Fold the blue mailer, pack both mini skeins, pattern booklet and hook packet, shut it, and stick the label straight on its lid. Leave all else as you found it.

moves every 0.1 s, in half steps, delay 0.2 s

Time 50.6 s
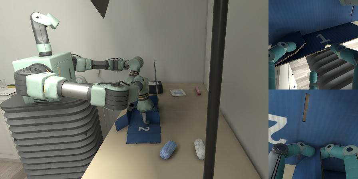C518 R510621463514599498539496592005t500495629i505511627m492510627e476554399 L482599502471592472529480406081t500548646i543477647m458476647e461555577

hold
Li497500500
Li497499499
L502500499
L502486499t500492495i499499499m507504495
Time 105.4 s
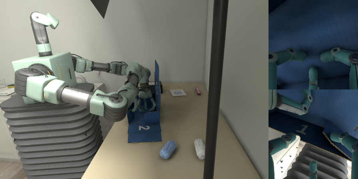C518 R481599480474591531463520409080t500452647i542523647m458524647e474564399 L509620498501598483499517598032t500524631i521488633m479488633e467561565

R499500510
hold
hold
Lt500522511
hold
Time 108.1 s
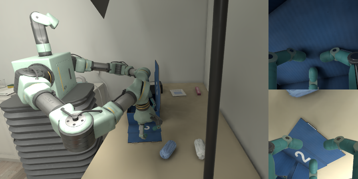C518 R505610420510597524401513491045t500469633i527515632m474515632e452560356 L509620498501598482499518598031t500523632i521488633m479488633e467561565

hold
Lt500523510
hold
R498504504
R493516504498502501500
R490530507498504501500
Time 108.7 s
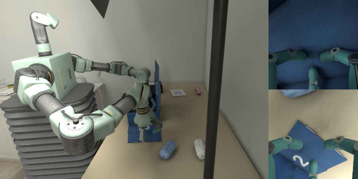C518 R505612420511597524401513491046t500469632i527515632m473515632e451563356 L509620498501598482499518598032t500524631i521488633m479488633e467561565

R492536506
R497534507
R499526510
R503518515
R502510525 L490542507
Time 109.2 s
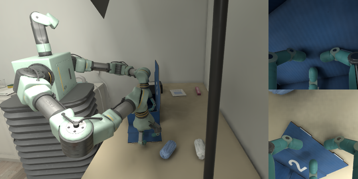C518 R503618421511597523401512493046t500469632i527515632m473515632e450566356 L509620498501598482499518598032t500524631i521488633m479488633e467561565

R503504529502500499500 L491542504
R500500526 L489542502
R501500519503500498500 L489542502t500522509
Ri498500501
Ri496500501 Lt500520509
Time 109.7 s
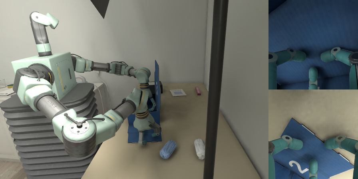C518 R504619424511597523401513493048t500469632i530516632m473515632e451567358 L509620498502598483499517598033t500525631i521488633m479488633e467561565

R499504510503500501500i494500501 Lt500519510
R499504510 Lt500518510
Ri492499500 Lt500517510
hold
R499502510506500498500i491499500 Lt500516511
R499502510509500496500i490499500
R498500508512500497500 Lt500515511
R498498508514500496500i489498499 Lt500515510
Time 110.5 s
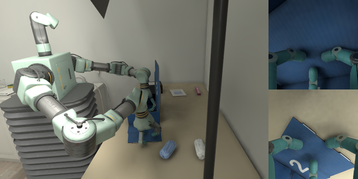C518 R504619424512596524401514493048t500469632i531516633m473515632e452567358 L509620497502599483499517599033t500526631i521488633m479488633e467561564

R498498508514500496500 Lt500515510
R499494510516500494500i488498499 Lt500514510
R498492511516500494500i488498498
R498488511516500494500
R498486511514500496500i487498496 Lt500514510
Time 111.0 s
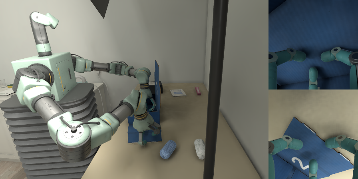C518 R504618424515594531402518494048t500469632i530517634m473515632e448568356 L509620498502599483499517599032t500525631i521488633m479488633e467561565

R499484513512500497500i486497496
R499480513509500496500i485497495 Lt500513510
R500476514509500496500i485497494
R499472517i484497494
R499470520509500499500i484496493
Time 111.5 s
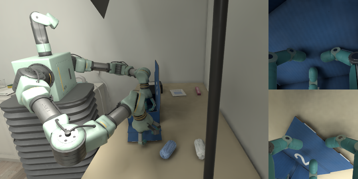C518 R504616424518591537402521495048t500469632i530517635m473515632e445569353 L509620498501599483499517599032t500524631i521488633m479488633e467561565

R498468523 Lt500513510
R499468524i485496494
R502470528 L491542504
R502472528500502500500
R501474519497500502500i492499500 L490542507t500513510
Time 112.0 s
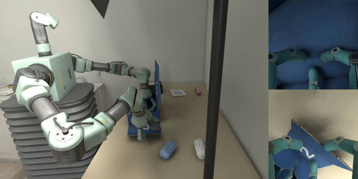C518 R504610425519590540403522496044t500469632i524514629m473515632e445567352 L509620498502599483499517599032t500524631i521488633m479488633e467561565

R499474506493500504500i496500502 L491542508
R488488489490498507500i499501504 L489542509
R472504476487496506500i507502504
R461526470487496506500i510502503 L490540507
R458544473486494507500i509502502 Lt500516510
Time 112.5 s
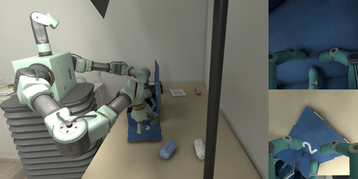C518 R503605426517592537402520495039t500469632i516514630m473515632e448563353 L509620499501599483499517599030t500521631i521488633m479488633e467561565

R470550479487496506500i506501501 Lt500517510
R483550485489498505500
R494536492 Lt500518510
hold
Lt500519510
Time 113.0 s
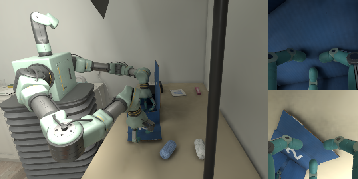C518 R497614421512595529402516491046t500469632i526515632m473515632e445564350 L509620499501599483499517599030t500522631i521488633m479488633e467561565

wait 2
R501510512497500499500 Lt500519510
R501520519496500501500 Lt500520510
R502522528 Lt500520509
R501514531
R502504525500500500500 Lt500520509
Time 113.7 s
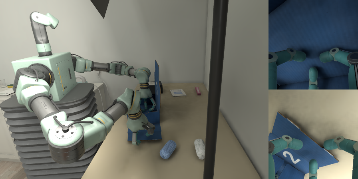C518 R496617421512595528402515491046t500469632i526515633m473515632e445566351 L509620498501598483499517598031t500522631i521488633m479488633e467561565

R501496519503500501500
R501488512506500498500 Lt500520510
R499482510509500496500
R499474513509500496500
R500470514509500496500i496500499
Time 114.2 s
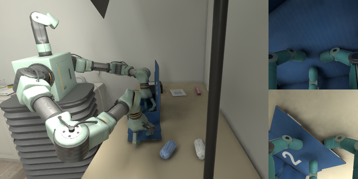C518 R497618425512595528402515491047t500469632i529515633m473515632e447567354 L509620498501598483499517598032t500524631i521488633m479488633e467561565

R500464522509500496500i495500499
R502462528509500496500
R501462538512500497500i494500499
R502466539511500495500i496500499 Lt500520511
R500476533
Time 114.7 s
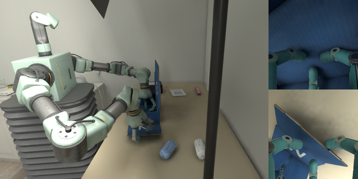C518 R497613427515593534402518492046t500469632i527516633m473515632e446566352 L509620498501598483499517598032t500524631i521488633m479488633e467561565

hold
hold
Ri499499499
hold
Ri499499500 Lt500521511
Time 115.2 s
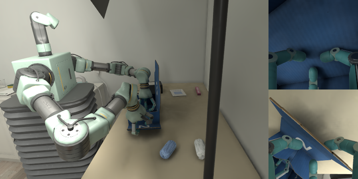C518 R497608432517591538403521493046t500469632i525516632m473515632e448566354 L509620498501598483499517598031t500523631i521488633m479488633e467561565

R499484513503496501500t500496505i508504510m492505509
R493454529508492497500t500486513i514507515m489507512
R489424548512488497500t500476513i525513514m481511512
R483402564514486496500i523513508m485508507e532470520
R483398579509488496500i517510503
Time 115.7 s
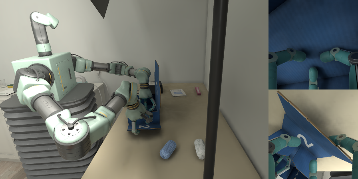C518 R497605434516590541403522491067t500460641i538522644m464521642e448565354 L509620498501598483499517598032t500523631i521488633m479488633e467561565

R486404591506492498500i509506500
R492414601i502502500m499501500
R498428609i496500499
R501444617i492498499
R504464622i490497499
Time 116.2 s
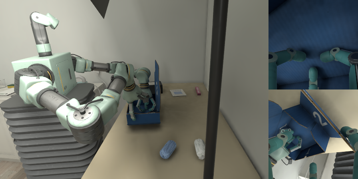C518 R494586450516587547404525486105t500444646i561534648m452527647e457558360 L509620498501598483499517598032t500524631i521488633m479488633e467561565

R507488623500506500500i489497499
R512514619497518502500i490497499
R519534600492534503500i492497499
R525544574489552505500i494498500e532498589
R530542545487566506500i494498500
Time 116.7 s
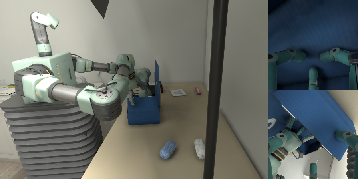C518 R495582473517588545403524490096t500444646i549529646m452528647e470551379 L509620498501598483499517598031t500523631i521488633m479488633e467561565

R532536522486576512500i493497501
R529530505486578514500i494497501 Lt500522512
R527524494486578514500
R526520485487578516500 Lt500522511
R524516482488578518500i499500500
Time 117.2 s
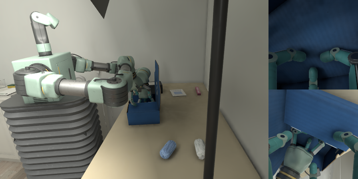C518 R501589479526593526407518531093t500444646i545527646m452528647e476547395 L509620498502598482499518598031t500523631i521488633m479488633e467561565

R522514476491578518500
R518512473492578520500i501500500
R515510471494578521500i502500500
R511510469497578521500
R507510467500576522500i503500501
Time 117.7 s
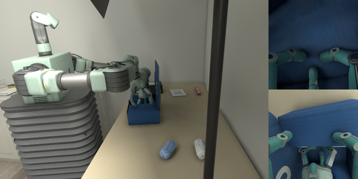C518 R505593474523597506433511573093t500444646i544527646m452528647e478537402 L509620498502598482499518598031t500523632i521488633m479488633e467561565

R503510465504576521500i503500501e498486489
R499512462508574523500i503499501e496498476
R495514463515574523500i504499500 Lt500523510
R494518466527564523500
R492522474543548517500
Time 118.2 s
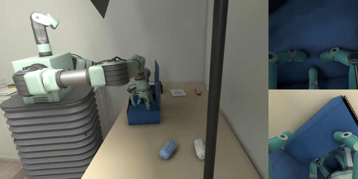C518 R505594467508600500478502597094t500444646i546528647m452528647e478532402 L509620498502598482499518598031t500523632i521488633m479488633e467561565

R495526489540530510500
R498534508521514506500
R500538522491504501500i502499500
R501542523465500502500
R501534519461498502500i499501500 L491542511
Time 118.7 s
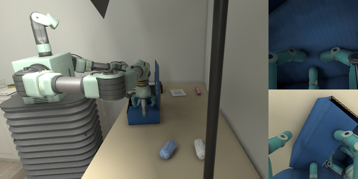C518 R504599463501598519506481598096t500444646i549527647m452528647e475539389 L509620498502598483499517598032t500524631i521488633m479488633e467561565

R501520509469498501500
hold
Lt500521510
R501502502498500501500
hold
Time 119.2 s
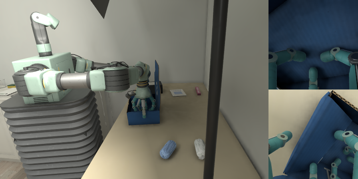C518 R504604465500600500506500600096t500444646i549528647m452528647e478537401 L509620498502598483499517598032t500524631i521488633m479488633e467561565

Rm500499500
R500504500
R498522494498502497500
R497544485497502492500
R497562471
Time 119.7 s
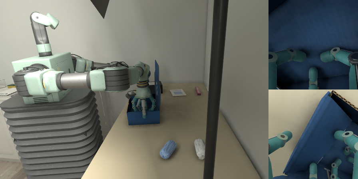C518 R504604465500600500506500600096t500444646i549528647m452528646e478537401 L509620498502598483499517598032t500524631i521488633m479488633e467561565

R497568459499502498500 L491542511
R498552451 L492542513
R497532452i499498500 L491542516t500520509
R500508460
R499500462 L491542518
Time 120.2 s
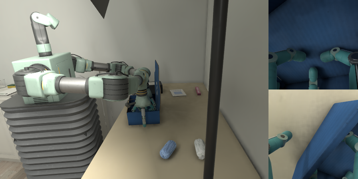C518 R503615459503600500507500600097t500444646i548529647m452530646e477543396 L509620498501598483499517598032t500524631i521488633m479488633e467561565

R501496466i498494500m502493501 Lt500521510
R501492466i498490500m503489501 L492540517t500522510
R502492470i498487501m504486501 Lt500524511
R502492477i498485501m504483501
R503496491i498484501m505482501 L492540513t500525511
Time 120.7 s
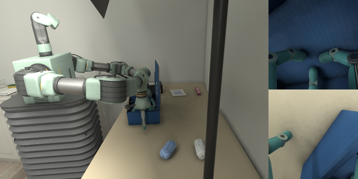C518 R503614454502600500507499600104t500444646i548539646m451540646e475544390 L509620499501598482499518598030t500521631i521488633m479488633e467561565

R503498498i498484500m505481501 Lt500526511
R503500498i498484500m506481500 L491540511t500527511
Ri498484500m506481500
Ri499484499m505481499 Lt500528511
Rm505482499
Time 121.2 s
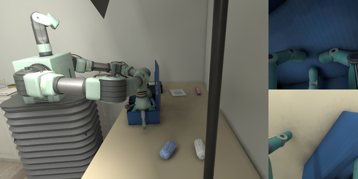C518 R503614454502600499507500600098t500444646i548530647m451532647e475543390 L509620499501598482499518598030t500521631i521488633m479488633e467561565

Ri499487499m504483499 Lt500529511
hold
R502492489498498494500m505484499 Lt500530511
R503484493497494481500
R502474496493490468500 Lt500531511
R504464499492486459500
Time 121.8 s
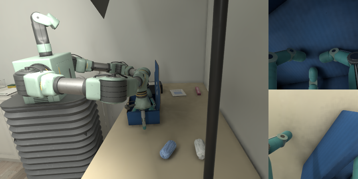C518 R503614454503600500506500600095t500444646i548527646m451528647e475543390 L509620499501598482499518598030t500522631i521488633m479488633e467561565

R503454501492488455500 Lt500531511
R504446499492494452500i499489499 Lt500531511
R502442496492502452500i498489500m502491499
R502444492493510457500m501492499 Lt500531511
R499454488494520466500i496489500m500493499 Lt500531510
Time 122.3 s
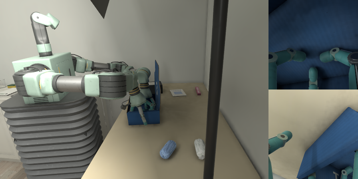C518 R503608455530595496500504600093t500444646i550527646m455522647e475539389 L509620498501598482499518598031t500523631i521488633m479488633e467561565

R497468485496530479500i495489499m499494499e504464521
R497486485498530489500i493489499m499495499e504478524
R498502489498520497500m499504500e503496512
R501510494497508499500i491487499m498509500e502510506
R502514496497498499500i490487499m498509500
